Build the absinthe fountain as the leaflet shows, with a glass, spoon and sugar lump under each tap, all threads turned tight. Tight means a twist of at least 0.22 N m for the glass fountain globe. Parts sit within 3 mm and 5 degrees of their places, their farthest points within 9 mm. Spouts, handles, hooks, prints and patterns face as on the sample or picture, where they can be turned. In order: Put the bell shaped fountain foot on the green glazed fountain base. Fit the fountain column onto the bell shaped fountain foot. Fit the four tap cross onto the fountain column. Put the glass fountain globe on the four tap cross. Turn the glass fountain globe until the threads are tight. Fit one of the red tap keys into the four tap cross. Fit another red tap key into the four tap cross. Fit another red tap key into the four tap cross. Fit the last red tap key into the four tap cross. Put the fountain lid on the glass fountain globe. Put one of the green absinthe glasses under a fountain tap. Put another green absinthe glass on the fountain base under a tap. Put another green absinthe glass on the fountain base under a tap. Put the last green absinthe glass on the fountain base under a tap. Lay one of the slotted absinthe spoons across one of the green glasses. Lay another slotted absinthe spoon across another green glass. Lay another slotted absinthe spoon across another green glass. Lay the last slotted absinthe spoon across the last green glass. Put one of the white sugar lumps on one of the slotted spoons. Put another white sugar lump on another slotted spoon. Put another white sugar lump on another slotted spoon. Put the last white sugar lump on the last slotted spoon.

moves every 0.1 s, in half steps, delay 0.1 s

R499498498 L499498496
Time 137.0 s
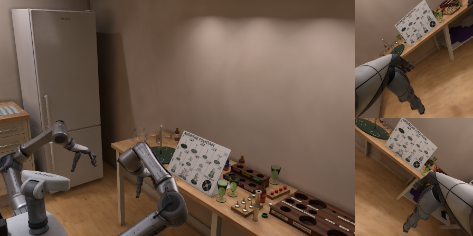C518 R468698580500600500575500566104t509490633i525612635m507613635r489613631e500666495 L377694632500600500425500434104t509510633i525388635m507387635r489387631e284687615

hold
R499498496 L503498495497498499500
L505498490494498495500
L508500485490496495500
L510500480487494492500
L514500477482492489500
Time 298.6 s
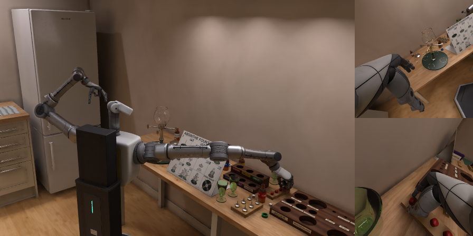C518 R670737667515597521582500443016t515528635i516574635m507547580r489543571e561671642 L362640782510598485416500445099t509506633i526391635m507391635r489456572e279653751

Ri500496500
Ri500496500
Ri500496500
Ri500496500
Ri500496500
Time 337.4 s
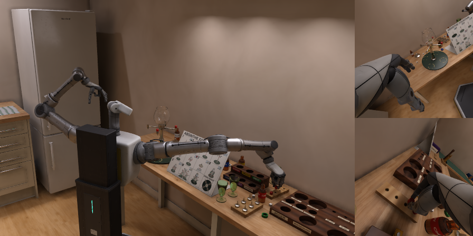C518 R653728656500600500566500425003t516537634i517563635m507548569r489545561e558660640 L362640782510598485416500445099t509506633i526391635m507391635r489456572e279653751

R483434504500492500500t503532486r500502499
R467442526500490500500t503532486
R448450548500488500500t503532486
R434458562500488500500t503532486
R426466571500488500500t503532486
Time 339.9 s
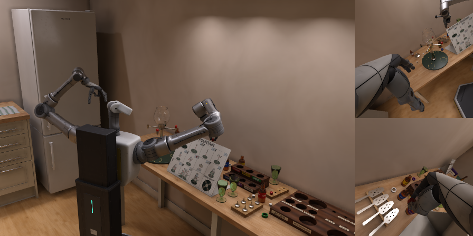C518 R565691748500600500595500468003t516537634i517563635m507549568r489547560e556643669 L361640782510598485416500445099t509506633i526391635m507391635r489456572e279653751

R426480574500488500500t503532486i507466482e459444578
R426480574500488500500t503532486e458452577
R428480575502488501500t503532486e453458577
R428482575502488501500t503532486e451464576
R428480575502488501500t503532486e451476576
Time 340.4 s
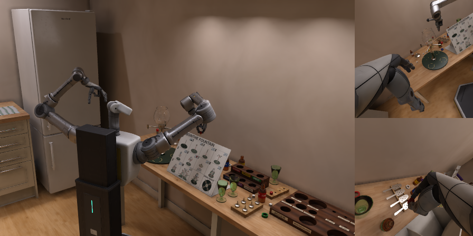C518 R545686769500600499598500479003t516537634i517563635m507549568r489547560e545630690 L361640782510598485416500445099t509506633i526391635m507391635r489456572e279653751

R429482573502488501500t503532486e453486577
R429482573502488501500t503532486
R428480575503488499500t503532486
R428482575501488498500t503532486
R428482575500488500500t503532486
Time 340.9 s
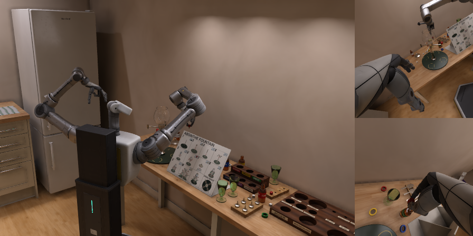C518 R525682791500600500599500490003t516537634i517563635m507549568r489547560e531625710 L361640782510598485416500445099t509506633i526391635m507391635r489456572e279653751

R429482573502488501500t503532486
R429482573503488499500t503532486
R429480573503488499500t503532486
R428482572502488501500t503532486
R425482568502488501500t503532486
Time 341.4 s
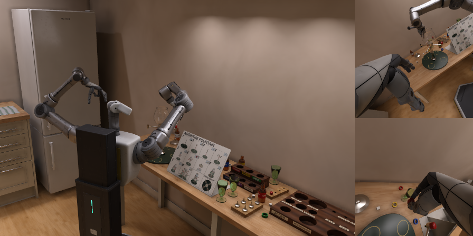C518 R505677812500600499600500501003t516537634i517563635m507549568r489547560e513626729 L361640782510598485416500445099t509506633i526391635m507391635r489456572e279653751

R426484560503486499500t503532486
R432490540504486500500t503532486
R441496514504486500500t503532486
R456502479503488499500t503532486
R471508456503490499500t502532486
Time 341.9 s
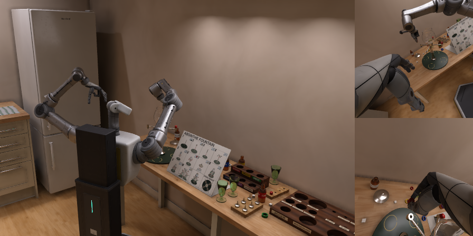C518 R485675822500600500599500514003t516537634i517563635m507549568r489547560e496627739 L361641782510598485416500445099t509506633i526391635m507391635r489456572e279653751

R484508454t502532486
R492506464502496501500t502532486
R497504479t502532486
Rt502532486
Rt502532486
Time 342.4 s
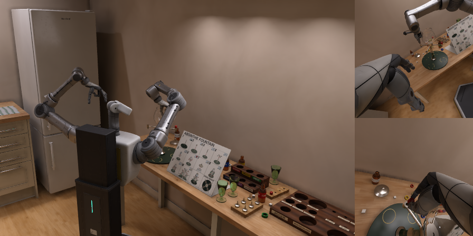C518 R482677815500600502598499518003t516537634i517563635m507549568r489547560e502625735 L361640782510598485416500445099t509506633i526391635m507391635r489456572e279653751

Rt502532486
Rt502532486
R500498496t502532486
Rt502532486
Rt502532486
R502498497t502532486
R503498495t502532486
Rt502532486
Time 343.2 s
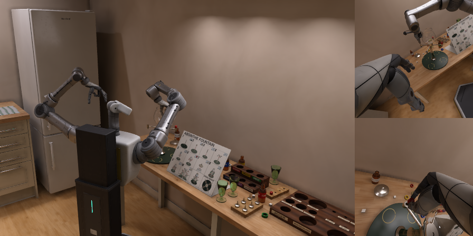C518 R482677815500600501598500518003t516537634i517563635m507549568r489547560e502625735 L361640782510598485416500445099t509506633i526391635m507391635r489456572e279653751

Rt502532486
R502498497t502532486
Rt502532486
R502500497499500497500t502532486
R499504497499500494500t502531486
R498508496500500493500t502531486
R499512497t502532486
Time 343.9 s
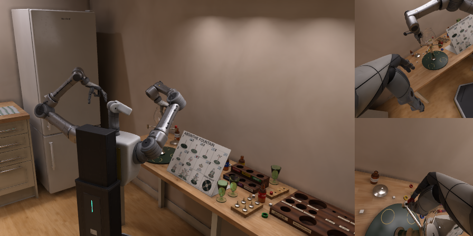C518 R482678814504600501598496518003t516537634i517563635m507549568r489547560e501625735 L361640782510598485416500445099t509506633i526391635m507391635r489456572e279653751

R502514497t502532486
R502514497t502532486
R502512497t502531486
R500512496t502532486
R502514497t502532486
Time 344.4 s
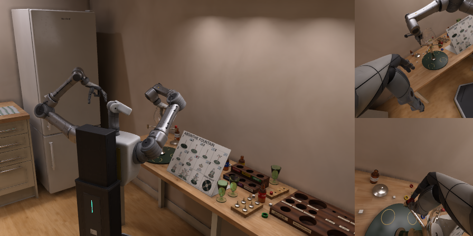C518 R482681814504600501598496518003t516536634i517563635m507549568r489547560e501626736 L361640782510598485416500445099t509506633i526391635m507391635r489456572e279653751

R502514497t502531486
R502514497t502531486
R501512498t502531486
R502508497t502532486
R502504497t502531486
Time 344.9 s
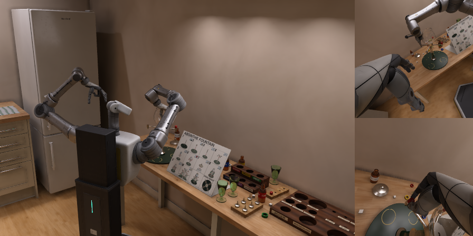C518 R482683814504600501598496518003t516537634i517563635m507549568r489547560e502627736 L361640782510598485416500445099t509506633i526391635m507391635r489456572e279653751

R502502497t502531486
R502498497t502531487
R500496496t502532487
Rt502532486e490494501
Rt502532486
Rt502532486
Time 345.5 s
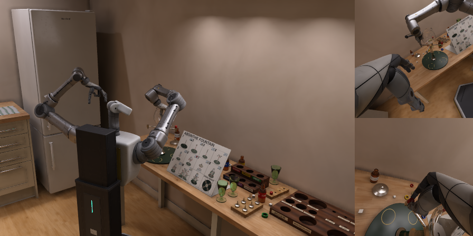C518 R482683814504600501598496518004t516536634i517563635m507549568r489547560e501626736 L361641782510598485416500445099t509506633i526391635m507391635r489456572e279653751

Rt502532486
Rt501518494i504480492
Rt500502500i500498500
Rt500499500i499500500
Ri499501500
Rt500500499i499500499
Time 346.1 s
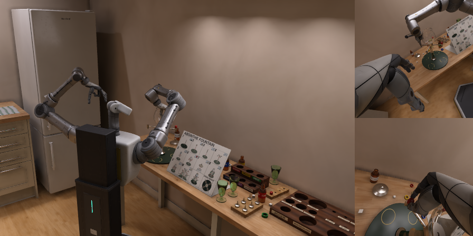C518 R482682814504600501598496518006t516535634i518565636m507549568r489547560e501626736 L361640782510598485416500445099t509506633i526391635m507391635r489456572e279653751

Rt500500499i500500499
Rt499496499i499504499
Rt499494500i499507499m500498504r500498505
Rt499496501i499506500m500499504r500497507
Rm500500506r500497507
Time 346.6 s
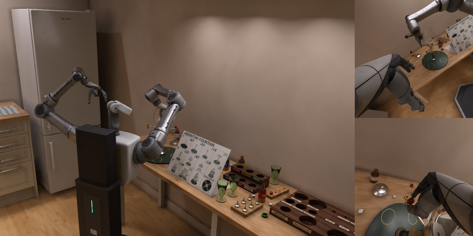C518 R482682814504600501598496518014t515529634i516572635m507547571r489545564e501626736 L361640782510598485416500445099t509506633i526391635m507391635r489456572e279653751

Ri500500501m500500504r500499506
Rm500500502
Ri500499500m500498505r500500503
hold
hold
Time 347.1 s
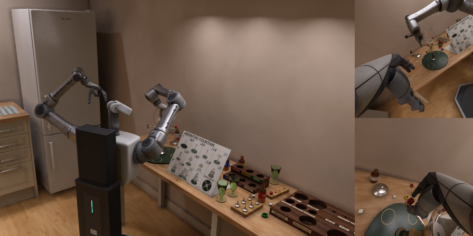C518 R482682814504600501598496518014t515529634i516572636m507546577r489544571e501626736 L361640782510598485416500445099t509506633i526391635m507391635r489456572e279653751

R501482498m500501502
R501466498
R503454495
R512452493
R530470493
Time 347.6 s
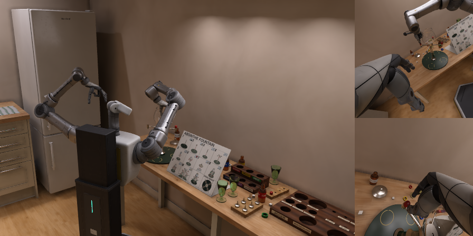C518 R483675814504600501598496518014t515529634i516572635m507546580r489544571e500624734 L361640782510598485416500445099t509506633i526391635m507391635r489456572e279653751

R552496493
R577516490
R595524489
R601528486
R602528482
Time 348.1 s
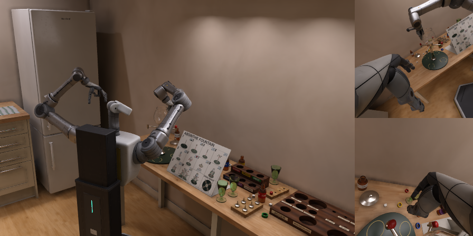C518 R501677813504600501598496518014t515529634i516572635m507547580r489544571e510624729 L361640782510598485416500445099t509506633i526391635m507391635r489456572e279653751

R598528473
R596532462
R591532447
R581532436
R572530425
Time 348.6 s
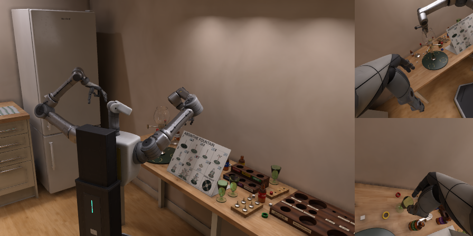C518 R527686803504600501598496518014t515529634i516572635m507547580r489544571e528628717 L361640782510598485416500445099t509506633i526391635m507391635r489456572e279653751

R563530417
R557530411
R551528409e543506421
R544526412
R537522424
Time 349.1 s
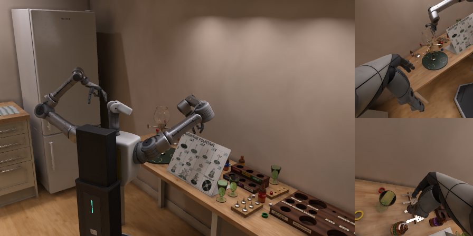C518 R543694780504600502598495518014t515529634i516572635m507547580r489544571e543631696 L361640782510598485416500445099t509506633i526391635m507391635r489456572e279653751

R527516443
R519510462
R509504482
R502500494
hold
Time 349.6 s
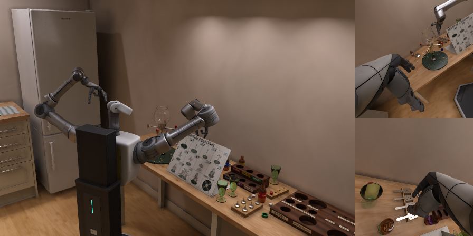C518 R549698769504600501598496518014t515529634i516572635m507547580r489544571e549633683 L361640782510598485416500445099t509506633i526391635m507391635r489456572e279653751

hold
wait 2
R499494497 L499494497
R499486497e498486503 L499486497e500486500
R501478498e498476503 L500478496e500478500
R501472498e500470504 L500472496e500472500
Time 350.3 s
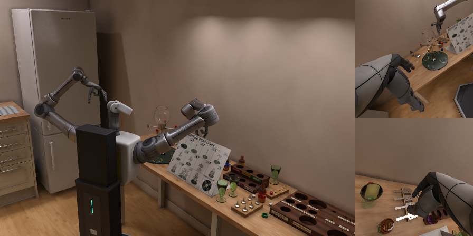C518 R549696770504600501598496518014t515529634i516572635m507547580r489544571e548630683 L361638782510598485416500445099t509506633i526391635m507391635r489456572e279650751

R499466497e500466504 L499466497e500464500
R499456497e500460504 L501456498e501456498
R499450497e499458502 L499448497e502448497
R499450497e499458502 L499448497e502448497
R499452497e500458504 L499454497e501452498
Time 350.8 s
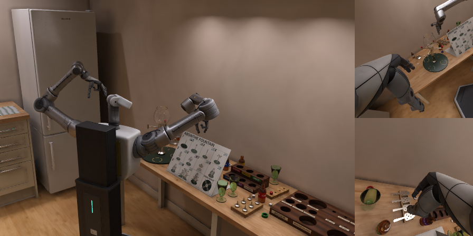C518 R548685770504600501598496518014t515529634i516572635m507547580r489544571e548619683 L361627782510598485416500445099t509506633i526391635m507391635r489456572e279638750

R501454498e500458504 L500454496e501454498
R501456498e500460504 L499456497e501456498
R499460497e500462504 L501460498e500460500
R500460496e500460504 L502460497e500458500
R500456496e500458504 L500456496e501456498
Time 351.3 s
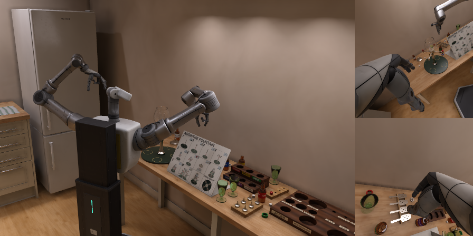C518 R548674770504600501598496518014t515529634i516572635m507547580r489544571e548610683 L361617782510598485416500445099t509506633i526391635m507391635r489456572e279629750

R499458497e500460504 L500458496e500458500
R499456497e500460504 L499456497e501456498
R501458498e500460504 L499458497e501456498
R501460498e500460504 L499460497e500460500
R499458497e500460504 L499458497e501458498
